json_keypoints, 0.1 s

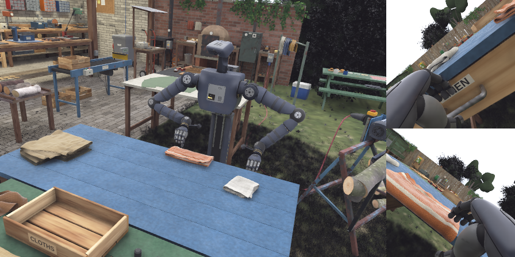R 379 -109 820, 64 17 -75, 72 19 67, 65, tips 15 7 125, 21 87 126, 4 87 125, -12 87 122, -27 87 110. L 381 349 746, 58 1 -81, -81 -1 -58, 41, tips 16 -18 125, 21 -74 125, 4 -75 125, -12 -75 122, -28 -77 109. Base. Camera 1913 585 1621, -86 -35 -38, -41 91 9
{"right": {"points": [302.2, -129.7, 909.5, 348.8, -117.5, 791.6, 410.2, -101.2, 848.3], "thumb": [14.8, 6.8, 124.7], "index": [21.0, 86.9, 125.8], "middle": [4.1, 86.9, 125.2], "ring": [-12.5, 86.8, 122.0], "little": [-27.4, 86.9, 109.9]}, "left": {"points": [311.3, 348.3, 843.7, 356.3, 349.1, 728.4, 405.9, 349.7, 763.9], "thumb": [15.5, -18.5, 124.5], "index": [20.9, -74.5, 125.3], "middle": [3.9, -74.7, 125.4], "ring": [-12.3, -75.0, 121.9], "little": [-27.8, -76.9, 109.0]}, "base": [0.0, 0.0, 0.000]}

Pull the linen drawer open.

{"right": {"points": [302.5, -129.7, 909.7, 348.9, -117.7, 791.7, 410.5, -101.3, 848.6], "thumb": [14.6, 6.4, 124.7], "middle": [3.9, 87.1, 124.9], "little": [-27.8, 89.0, 108.6]}, "left": {"points": [313.3, 347.7, 841.6, 361.9, 348.6, 728.8, 404.4, 349.1, 759.2], "thumb": [14.5, -23.5, 124.5], "index": [20.9, -69.5, 125.3], "middle": [3.9, -69.7, 125.4], "ring": [-12.3, -69.9, 121.9], "little": [-27.8, -71.9, 109.0]}}
